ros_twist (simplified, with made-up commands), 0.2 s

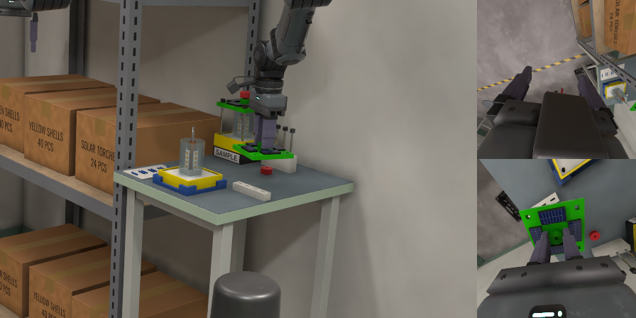R 170 -312 898, 0 0 -100, 98 21 0, 27. L 392 279 1072, 0 0 -100, 0 -100 0, 94. Base. Camera -1610 219 1339, 93 -25 -25, -24 -97 8

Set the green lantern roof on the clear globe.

right_twist: {linear: {x: 0.019, y: 0.151, z: 0.183}, angular: {x: 0.00, y: 0.00, z: -1.06}}
right_gripper: {position: 0.019}
left_twist: {linear: {x: 0.000, y: 0.000, z: 0.000}, angular: {x: 0.00, y: 0.00, z: 0.00}}
left_gripper: {position: 0.094}
cmd_vel: {linear: {x: 0.000, y: 0.000}, angular: {z: 0.00}}
